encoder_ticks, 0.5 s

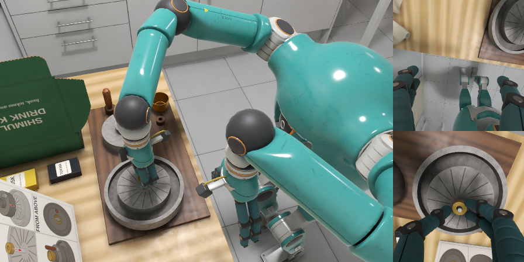R joints 142 44 -102 77 -63 79 137, 575 -37 105, 0 1 -100, -18 98 1, 21, tips 0 -20 145, 12 18 147, -12 18 146. L joints 147 76 -84 108 -59 100 -25, 448 181 236, 0 0 -100, 0 -100 0, 126, tips 0 75 145, 12 -74 147, -12 -74 147. Torso joints 330. Base. Camera 667 445 877, -28 -57 -77, -91 40 4
3658,2544,889,2929,1336,2948,3607,21,0,-20,145,12,18,147,-12,18,146,3717,2917,1097,3276,1371,3181,1765,126,0,75,145,12,-74,147,-12,-74,147,330,0,0,2048

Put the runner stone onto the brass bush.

3655,2643,921,2985,1317,2991,3363,77,0,-48,146,12,47,147,-12,47,146,3717,2917,1098,3277,1371,3181,1765,126,0,75,145,12,-74,147,-12,-74,147,330,0,0,2048
